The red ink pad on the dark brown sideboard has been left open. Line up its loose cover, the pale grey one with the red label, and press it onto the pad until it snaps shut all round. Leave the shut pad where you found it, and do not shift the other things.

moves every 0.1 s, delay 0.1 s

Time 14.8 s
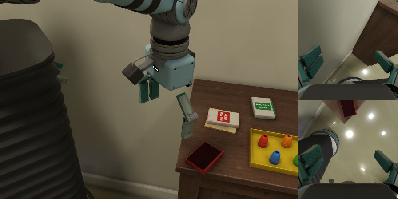C537 R505595362500600500553500415120e466512323 L417645478580554525542479412120e323596432

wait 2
R503500498501497499500
R509501496501494496500
R515502493502490494500
R521503489502486491500
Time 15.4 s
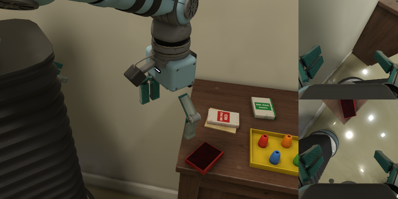C537 R506595361502600501556500417120e466513321 L417645478580554525542479412120e323596432

R527505486502483489500
R531508484501480486500
R534511483499478484500
R536514483496476483500e492558486
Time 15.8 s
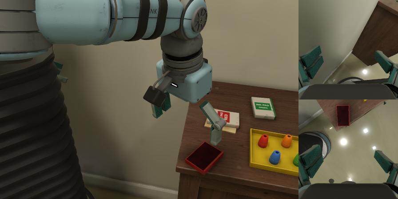C537 R516597356515599507573493432120e463526314 L417645478580554525542479412120e323596432

R537518485492475482500e496561497 Le501500499
R537523490490475483500
R535529498487475484500
R532532508485475487500
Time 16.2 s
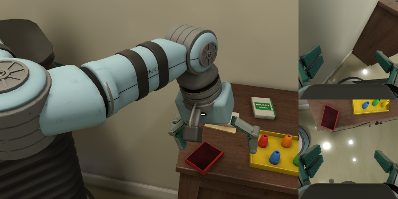C537 R531604349534594509589472464120e461552312 L417645477580554525542479412120e323596432

R528533520483474489500
R523532533482473492500
R518530546481472495500
R512523558480472497500
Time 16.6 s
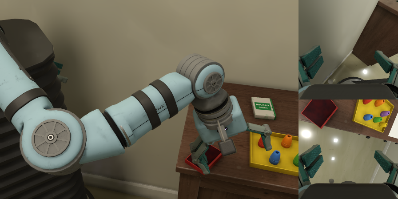C537 R543618356543590505590456507120e464578329 L417645477580554525542479412120e323596431

R507516568480470499500
R502507573480469501500
R498498573479468503500
R493489572479468504500
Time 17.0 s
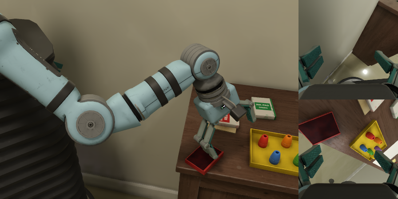C537 R546625381543590499577464554120e469591359 L417645477580554525542479412120e323596431

R490483566480470504500
R487480559482471504500
R486479549484475504500
R488480538487480503500
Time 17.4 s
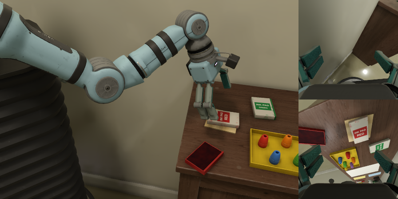C537 R543619408539592490546490588120e470588387 L417645478580554525542479412120e323596431

R490483528490484503500
R494489517494490502500
R497495508
R499499502500499500500
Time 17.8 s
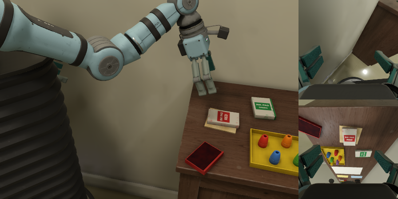C537 R539612420538591485524506597120e469583400 L417645478580554525542479412120e323596431

hold
hold
R501501500500500500460
R503508499500500500460
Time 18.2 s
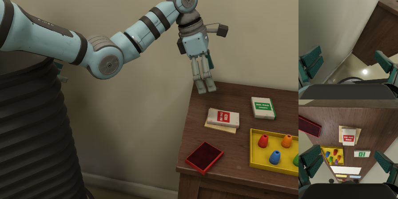C537 R538612421538591486523506597120e469583400 L417645478580554525542479412120e323596431

R507516498500500500460
R511526496500500500468
R514532495
R515536495
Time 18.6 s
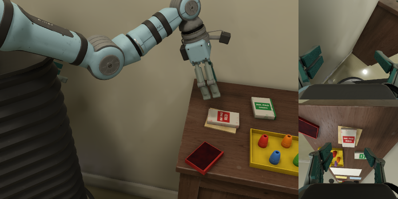C537 R541619420538591485523506597076e469582399 L417645478580554525542479412120e323596431

R516537495501500498500
R515533495
R512527496501500499493
R509519497
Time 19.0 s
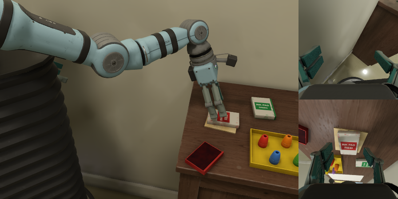C537 R547634418538591485523506597076e472579398 L417645478580554525542479412120e323596431

R506513498501499499483
hold
hold
R500501500
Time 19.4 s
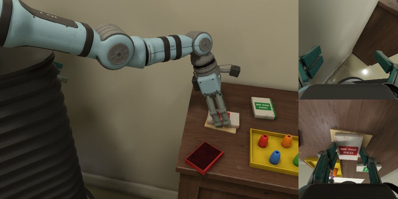C537 R550639417539591485523506597056e475575398 L417645478580554525542479412120e323596431

hold
R500501500500500500495
hold
hold
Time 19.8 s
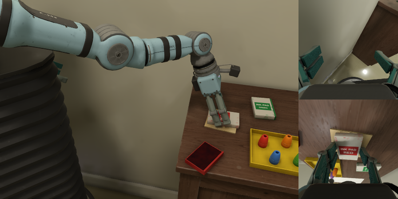C537 R550639417539591486523506597056e475575398 L417645478580554525542479412120e323596431

R500493500501501500500
R500484500502503500500
R500477500505510499500
R499476499510518498500
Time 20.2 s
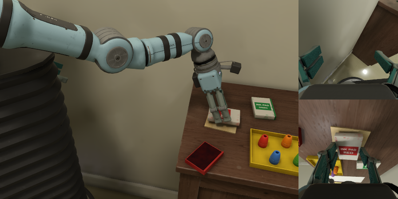C537 R550635417539591486526503597056e474577397 L417645478580554525542479412120e323596431

R498480498514526498500
R497484498518532498500
R498490497519535498500
R498495497520536499500
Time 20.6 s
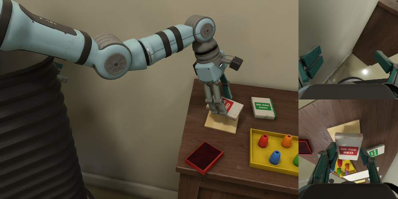C537 R549628416538592492559483579056e474579395 L417645478580554525542479412120e323596432

R498498498520537500500
R497500498520537501500
R497500498519537501500
R498499498518536501500
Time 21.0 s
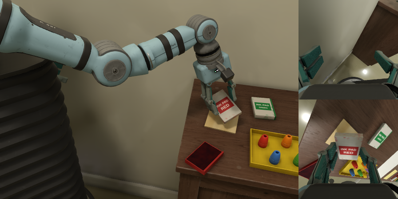C537 R548627415535594499589467532056e474581391 L417645478580554525542479412120e323596432

R498500497519537502500
R497500497519537503500
R497500498518536504500
R497500498518536505500
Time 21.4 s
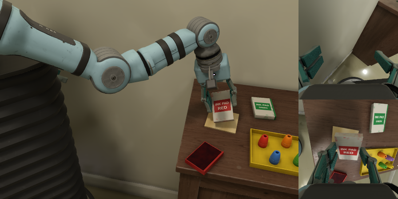C537 R547627414534594506592469475056e474583387 L417645478580554525542479412120e323596432

R497501498518537506500
R498501498518536506500
R498502498516533506500
R498503498514529506500
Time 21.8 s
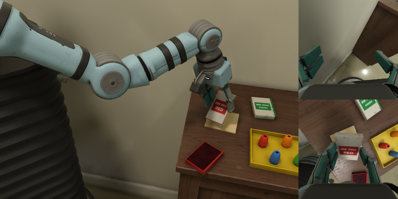C537 R546627414531594513567488426056e474585383 L417645478580554525542479412120e323596432

R498507498510522505500
R499511499507515503510
R502512501504508501500
R505512502
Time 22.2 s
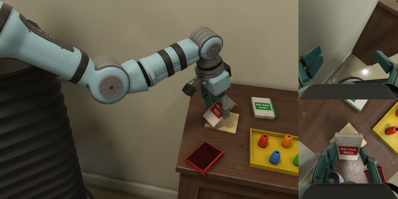C537 R546631413530594517544503410059e474586381 L417645478580554525542479412120e323596432

R507511504
R508510505
R508510504500499500490
R508510503
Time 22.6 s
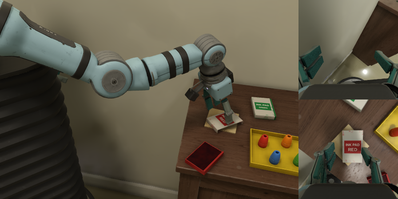C537 R549635415529594518542504409066e475583383 L417645478580554525542479412120e323596431

R506510503
R504510502500500499517
hold
hold
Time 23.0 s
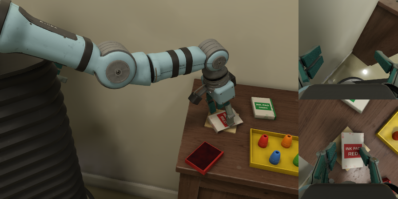C537 R551639415530594518542504409066e477579385 L417645477580554525542479412120e323596431

hold
hold
hold
hold
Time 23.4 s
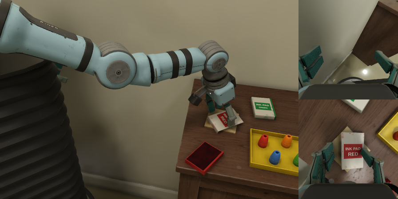C537 R551640415530594517542504409072e477579385 L417645477580554525542479412120e323596431

R499496500
R497491498500499500503
R497489494499499500503
R498491490
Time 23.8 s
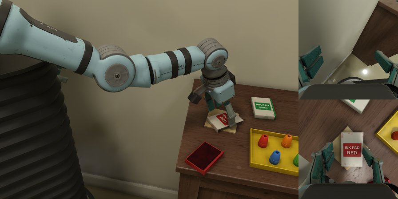C537 R550637415530594518543503410076e477581384 L417645478580554525542479412120e323596431

R499495492
hold
hold
hold
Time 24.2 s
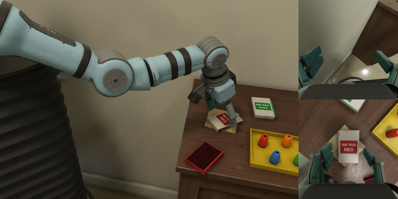C537 R550635412530594517543503410077e476582382 L417645477580554525542479412120e323596431

hold
hold
hold
R501504500501500500494
R503509501
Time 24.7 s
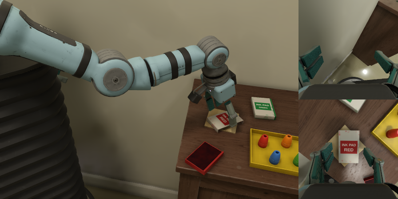C537 R550636412529594517543503410074e476582382 L417645478580554525542479412120e323596431

R503511501
R502508501
R501504500501501499500
R501501500
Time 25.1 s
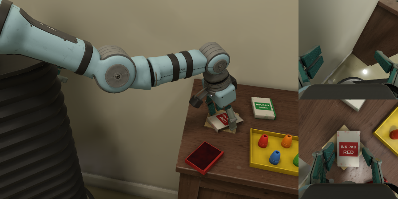C537 R551639413529594518543504410070e477580383 L417645478580554525542479412120e323596431

hold
R500500500500500500482
hold
hold
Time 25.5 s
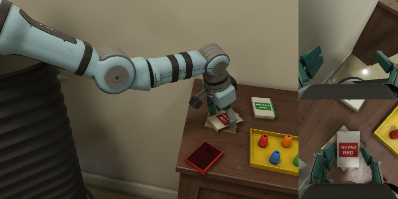C537 R551640413530594518542504409063e477581383 L417645478580554525542479412120e323596431

hold
hold
R500500500500500500495
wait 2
R499491499
R498482497500499500500
R493476490500496500500
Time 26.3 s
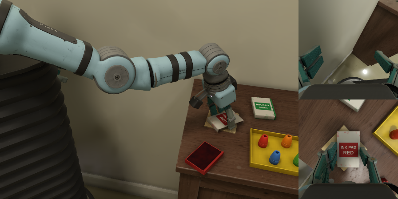C537 R551639413530594518542504409056e477581383 L417645478580554525542479412120e323596431

R486476482500493501500
R477483469500488501500
R470492460500485502500
R467500455500483502500
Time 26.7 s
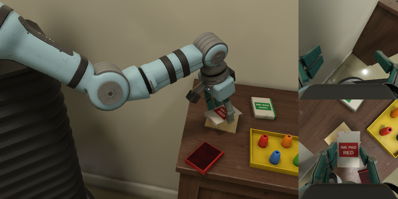C537 R546629406529593521550503414056e473587373 L417645478580554525542479412120e323596432

R468503456499484502500
R471504462499486502500
R476504469500488502500
R483506478500492502500
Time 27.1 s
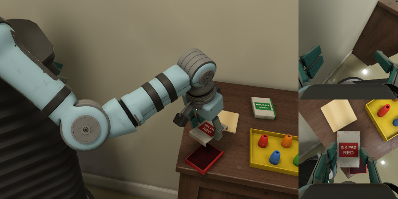C537 R533629389524594526568503426056e466591350 L417645477580554525542479411120e323596432

R489507486
R494505492
hold
hold
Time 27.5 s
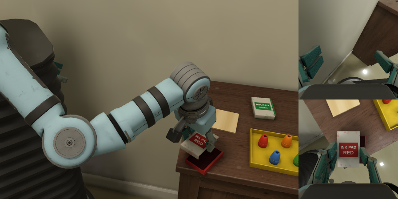C537 R528632382521594528572504431056e463590340 L417645477580554525542479412120e323596432

hold
R501501497499500497500
R502503494498499494500
R502504493497499491500
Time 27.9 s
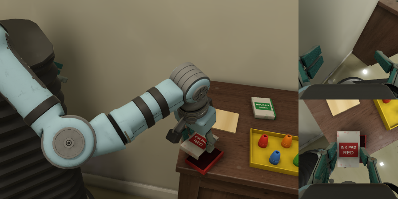C537 R528632382522594527573503431056e462590340 L417645478580554525542479412120e323596431

R502505493497500490500
R501506495497500491500
R500506497498500494500
R500507499499500497500
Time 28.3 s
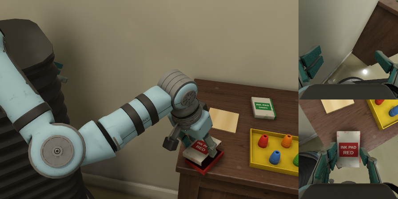C537 R529634379534591523573491432056e458591336 L417645477580554525542479412120e323596431

R501507500
R502505500
R503502500499500500500
R503502500498500501500
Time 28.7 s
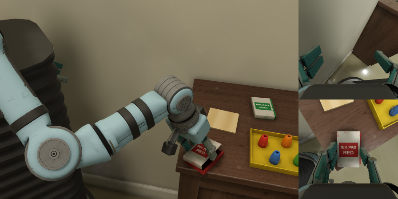C537 R529637379536591523572488432056e456592336 L417645478580554525542479412120e323596431

R503502501497501503500
R502503501496501504500
R501503501496501503500
hold
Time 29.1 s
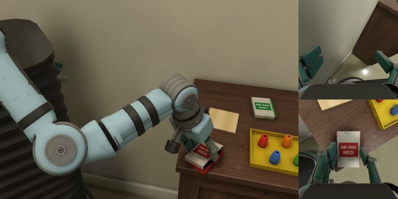C537 R530638379533593519572488432056e459593340 L417645477580554525542479412120e323596431

R499502500499500500510
hold
hold
hold
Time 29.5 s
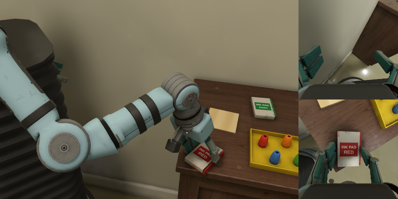C537 R530638379532593517572488432066e459594342 L417645478580554525542479412120e323596431

R500498500501500500500
R500492500502500502500
R500486500503500504500
R500488500503500503500
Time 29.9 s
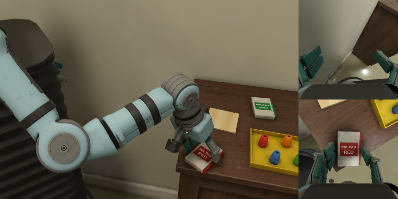C537 R530637379531593518572489432066e459593341 L417645478580554525542479412120e323596431

hold
hold
hold
R506498501501500502460
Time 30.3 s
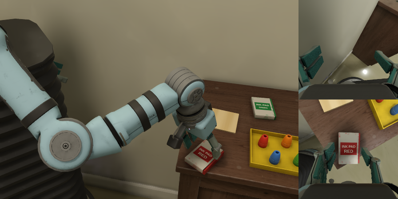C537 R530634379529594520573493432066e461591340 L417645478580554525542479412120e323596431

R511497502502501503460
R513497503503501504460
R512499503503501504460
R508502502502500502473
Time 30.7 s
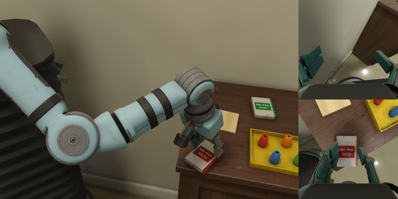C537 R534634379525594523572497431040e464590344 L417645478580554525542479412120e323596431

R503504501
R500506500
R499508500
R499510500
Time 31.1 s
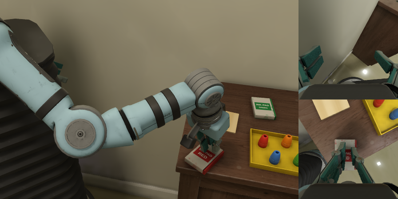C537 R536635380523594525573500431013e466589346 L417645478580554525542479412120e323596431

R500510500
hold
R500507499
hold
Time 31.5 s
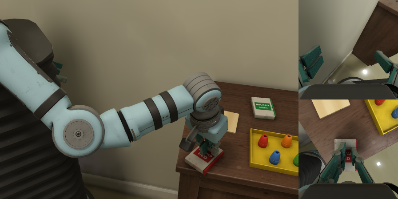C537 R535637380524594525573500431012e466590347 L417645478580554525542479412120e323596431

hold
R500498500
R500490500500500500540
R500484501500500500540
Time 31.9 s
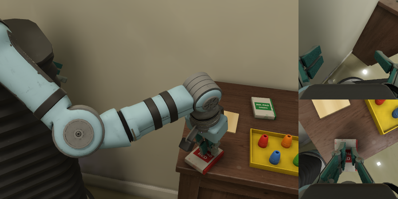C537 R535637380523594524572500431013e466590346 L417645478580554525542479412120e323596431

R499480499500500500540
R497475498499500499540
R496469496498500498540
R495465494495501495540
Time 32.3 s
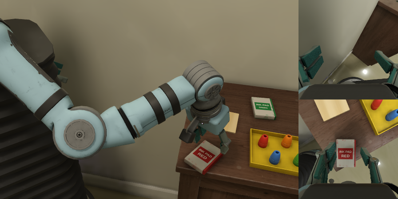C537 R535629380524594524572499431071e467588344 L417645478580554525542479412120e323596431

R495464493492502493536
R495467493493502494500
R496473495495501496500
R497484497
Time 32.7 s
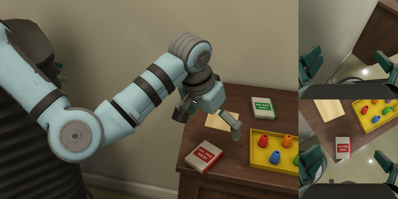C537 R533615377533593515570487430120e467585339 L417645477580554525542479412120e323596431

hold
hold
hold
hold
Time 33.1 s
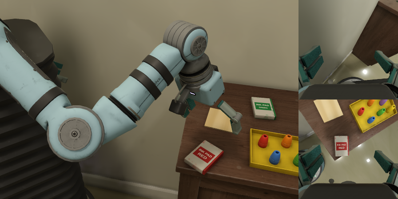C537 R532611376534593513570484430120e468583338 L417645478580554525542479412120e323596431

hold
hold
hold
hold
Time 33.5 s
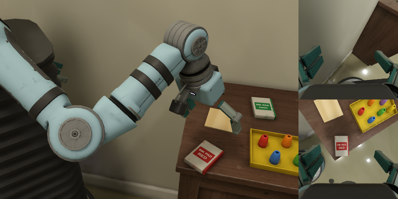C537 R532611376534593513570485430120e468583338 L417645478580554525542479412120e323596431

hold
hold
hold
hold
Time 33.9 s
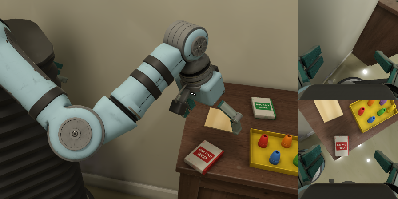C537 R532611376534593513570485430120e468583338 L417645478580554525542479412120e323596431

done
